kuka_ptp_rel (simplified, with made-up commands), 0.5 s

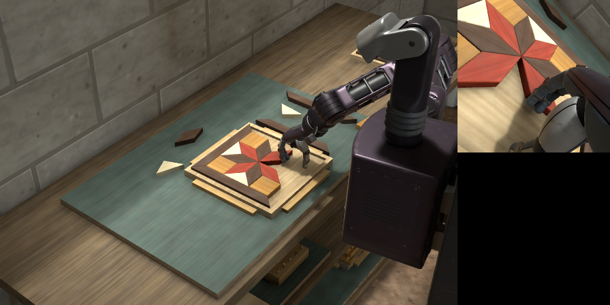R joints 87 88 -116 130 37 -53 72, 376 -326 873, -8 2 -100, 98 -17 -8, 44, tips 12 10 105, 19 67 106, 5 67 105, -8 34 55, -18 32 49. Torso joints 671. Base. Camera -150 959 1924, 39 -70 -60, -88 -48 -1

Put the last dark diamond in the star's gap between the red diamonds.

PTP_REL {A1 0.97, A2 1.68, A3 1.54, A4 2.06, A5 2.17, A6 -1.86, A7 -1.87}
GRIP(45.0)
SET_middle({middle_x -0.1, middle_y -3.9, middle_z -0.1})
